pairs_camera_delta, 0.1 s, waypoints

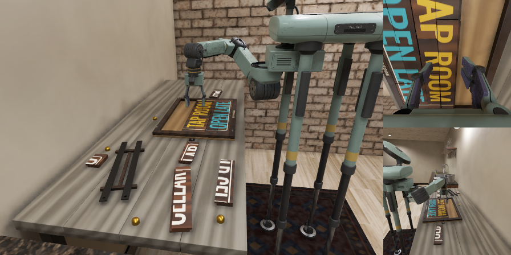R 18 -121 1200, 4 91 42, -98 -4 19, 64. Base. Camera 479, -4 -90 -42

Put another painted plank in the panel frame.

position x=-1 y=+0 z=+0 | base forward=+0 left=+3 turn_left=+0.0
